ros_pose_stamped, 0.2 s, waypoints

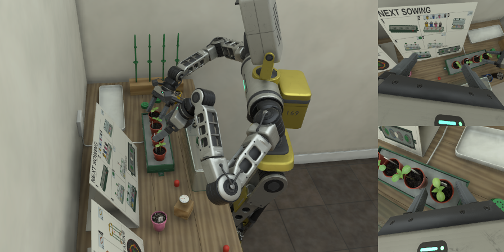R 468 -188 81, 44 45 -78, 71 -70 0, 70. L 410 196 336, 61 -18 -77, -29 -96 0, 110. Base. Camera 358 1216 1231, -3 -76 -65, -100 -1 5
right_pose: {position: {x: 0.4681, y: -0.1875, z: 0.0813}, orientation: {x: -0.871, y: -0.364, z: -0.305, w: 0.129}}
right_gripper: {position: 0.0700}
left_pose: {position: {x: 0.4096, y: 0.1958, z: 0.3361}, orientation: {x: 0.930, y: -0.138, z: 0.337, w: 0.049}}
left_gripper: {position: 0.1100}
base: {forward: 0.0000, left: 0.0000, turn_left: 0.000}

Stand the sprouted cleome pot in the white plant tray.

right_pose: {position: {x: 0.4692, y: -0.1867, z: 0.0703}, orientation: {x: -0.871, y: -0.363, z: -0.305, w: 0.129}}
left_pose: {position: {x: 0.4096, y: 0.1959, z: 0.3360}, orientation: {x: 0.930, y: -0.138, z: 0.337, w: 0.049}}
base: {forward: -0.0001, left: 0.0000, turn_left: 0.000}
